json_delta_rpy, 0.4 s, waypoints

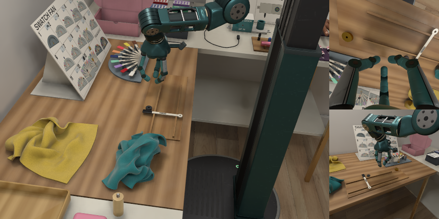R 331 55 80, 1 2 -100, 21 98 2, 23, tips 0 -19 152, 17 10 152, -17 10 152. Base. Camera 196 1151 766, 6 -80 -60, -99 -13 7

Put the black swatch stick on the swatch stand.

{"arm": {"position": {"x": -60.8, "y": 119.1, "z": -24.2}, "rotation": {"roll": -0.6, "pitch": 0.8, "yaw": 12.5}, "grip": 0.16, "thumb": {"thumb_x": 0.0, "thumb_y": 0.3, "thumb_z": -0.1}, "index": {"index_x": 0.3, "index_y": -0.4, "index_z": 0.0}, "middle": {"middle_x": 0.4, "middle_y": -0.2, "middle_z": -0.2}}}
